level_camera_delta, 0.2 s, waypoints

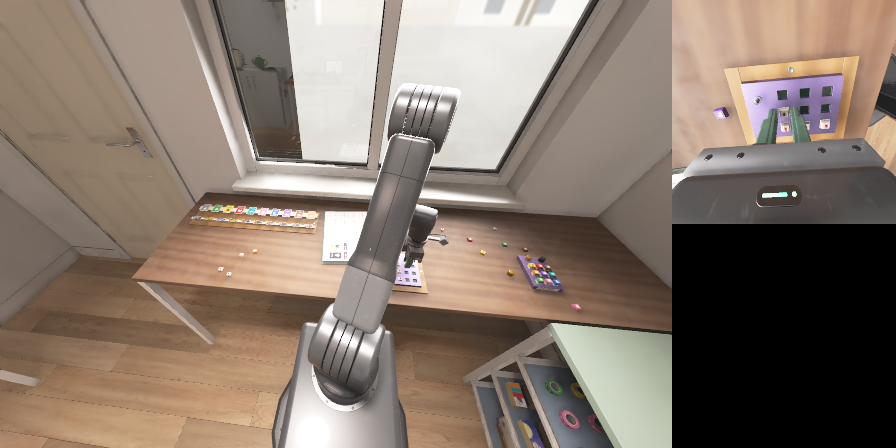R 270 699 507, 0 100 0, -10 0 -99, 19. Base. Camera 739, 0 70 71, 100 0 0

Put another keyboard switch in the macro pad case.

R493484501500500500500 B500500500
